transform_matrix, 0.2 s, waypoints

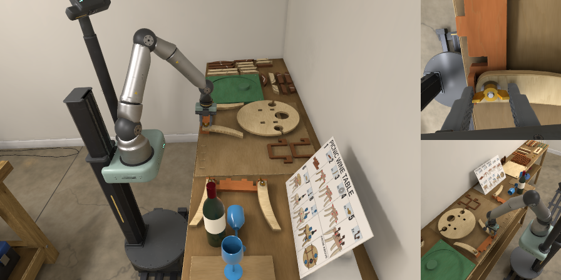R 358 259 66, -9 1 -100, 100 -1 -9, 41. Base. Camera 501 -976 929, -8 78 -62, 100 4 -8
matrix: 0.006 0.996 -0.093 0.358 1.000 -0.005 0.011 0.259 0.011 -0.093 -0.996 0.066; gripper: 0.041
base: 0.000 0.000 0.000

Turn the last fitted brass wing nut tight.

matrix: 0.467 0.879 -0.097 0.358 0.883 -0.469 0.008 0.259 -0.038 -0.089 -0.995 0.066; gripper: 0.031
